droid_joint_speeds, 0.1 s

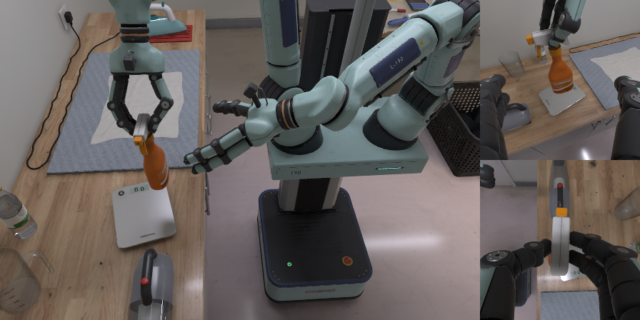R joints 66 -20 8 98 -8 82 6, 333 -587 393, 46 -4 -89, -7 -100 0, 18, tips 0 -21 176, 15 20 178, -15 20 178. L joints -53 43 -1 79 40 55 -10, 365 -439 386, -25 -85 -47, -96 29 0, 152, tips 0 92 177, 15 -90 179, -15 -91 178. Torso joints 541. Camera 978 -405 972, -67 4 -74, 6 100 0

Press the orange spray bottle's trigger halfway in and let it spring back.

[0.22, -0.01, 0.07, 0.25, 0.25, -0.63, 0.61, 0.98, 0.000, 0.000, 0.000, 0.000, 0.000, 0.000, 0.000, 0.000, 0.000, -0.05, -0.14, -0.28, 0.05, 0.04, 0.29, -0.18, 0.00, 0.000, 0.000, 0.000, 0.000, 0.000, 0.000, 0.000, 0.000, 0.000, 0.001]
